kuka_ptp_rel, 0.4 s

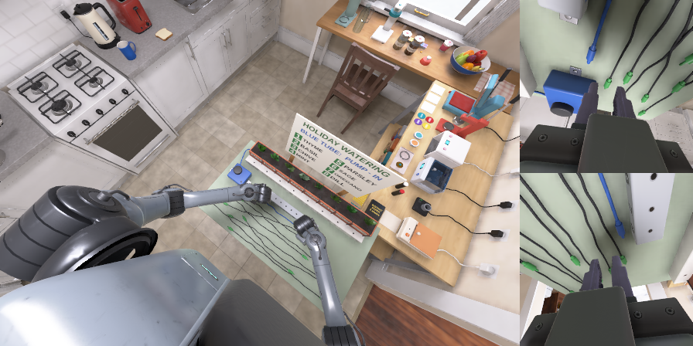R joints 6 18 -46 79 -24 -89 -16, 318 -186 961, -3 -41 -91, 99 -12 2, 18. L joints 5 18 -46 80 -15 -89 -24, 320 194 961, -4 41 -91, -99 -12 -1, 25. Torso joints 786. Base. Camera 202 31 1891, 25 19 -95, 60 -80 0

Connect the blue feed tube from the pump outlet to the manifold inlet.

R: PTP_REL {A1 10.67, A2 -4.00, A3 -15.25, A4 -16.31, A5 1.83, A6 5.13, A7 -1.33}
L: PTP_REL {A1 10.75, A2 -4.40, A3 -14.70, A4 -16.71, A5 0.79, A6 4.55, A7 -0.47}
